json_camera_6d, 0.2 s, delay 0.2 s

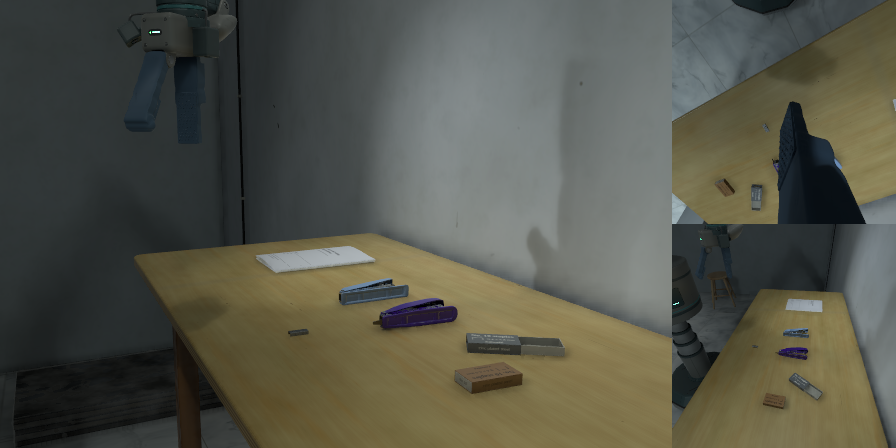R -198 -119 845, 0 99 17, 34 -16 92, 90. Camera 285, 0 -99 -17
{"arm": {"position": [-0.198, -0.119, 0.845], "rotation": [-0.939, -0.057, 0.340, 0.345, -0.161, 0.925], "gripper": 0.090}}

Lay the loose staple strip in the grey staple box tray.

{"arm": {"position": [-0.198, -0.074, 0.853], "rotation": [-0.939, -0.056, 0.340, 0.345, -0.162, 0.925], "gripper": 0.090}}
